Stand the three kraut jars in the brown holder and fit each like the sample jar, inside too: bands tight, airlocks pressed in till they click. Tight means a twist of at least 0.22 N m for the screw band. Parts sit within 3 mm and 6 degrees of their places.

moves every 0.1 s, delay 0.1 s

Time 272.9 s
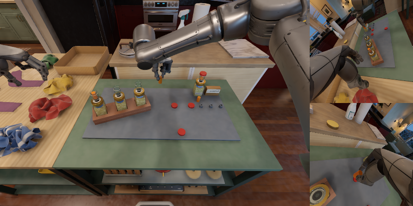C546 R502592385499600499572502569006t516535634i517566635m507547572r489545564e558514328 L381574351500600500415500447067t512491634i525407636m507407635r489457571e348536255 E500546

R452486494500500501500e454502498
R456491495e457506497
R467497496
R478500497
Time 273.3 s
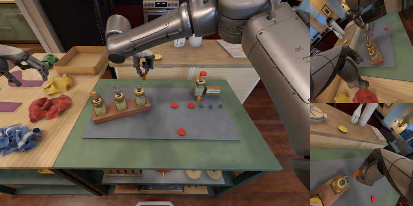C546 R483587384499600498572502569006t516535634i517566635m507547572r489545564e542514326 L381574351500600500415500447067t512491634i525407636m507407635r489457571e349536255 E500546

R490500498
hold
R502499498
hold
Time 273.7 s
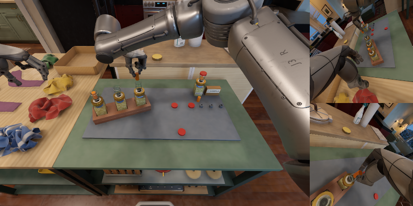C546 R478587383499600498572502569006t516535634i517566635m507547572r489545564e539515326 L381574351500600500415500447067t512491634i525407636m507407635r489457571e349536255 E500546

hold
R502503499t501504499i500497500
R503508499499499501500t501503499i500498500m500500501r500500501
R503511498
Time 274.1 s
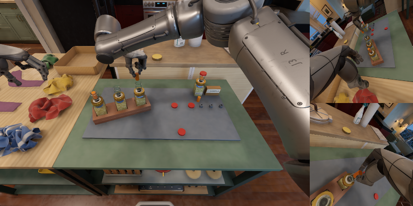C546 R479588383498600498572502569006t516535634i517566635m507547572r489545564e540516327 L381574351500600500415500447067t512491634i525407636m507407635r489457571e349536255 E500546

R502511498t501502499m500500502
R502510499r500500501
R501510499t501502500
R501510499m500500501r500500502
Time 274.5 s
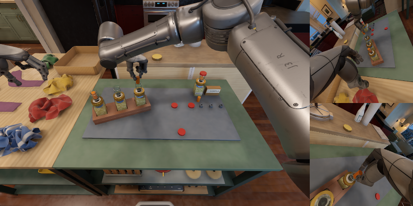C546 R479593383498600497572503570006t516535634i517566636m507547574r489545565e540519328 L381574351500600500415500447067t512491634i525407636m507407635r489457571e349536255 E500546

R501509498t501502500
R502505499m500500501
Rm500500501
hold
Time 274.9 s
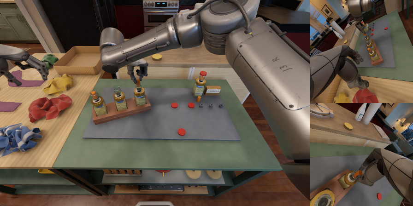C546 R479597383498600497572504570006t516534634i517566636m507547575r489545567e540520328 L381574351500600500415500447067t512491634i525407636m507407635r489457571e349536255 E500546

hold
Rt500501500i500499500
Rt500501500i500499500
Rt500499500i500501500
hold
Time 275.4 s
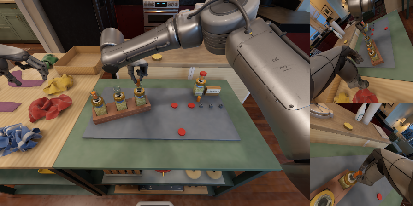C546 R479597383498600497572503570007t516534634i517567636m507547575r489545567e540520328 L381574351500600500415500447067t512491634i525407636m507407635r489457571e349536255 E500546

Rt500498500i500501500
R501499498i500502500
Rt499496500i499505500
Rm500500502r500499502
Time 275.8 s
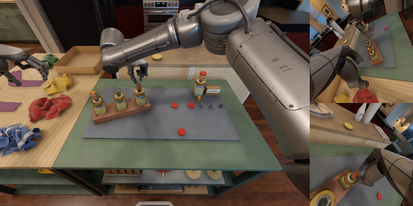C546 R479597383498600497572503570010t516532634i517568636m507547575r489545567e540520328 L381574351500600500415500447067t512491634i525407636m507407635r489457571e349536255 E500546

Rr500499503
Rm500500502r500499503
Rm500500502r500500502
Rm500500502
R502494499t500498500i500502500m500500502r500500501
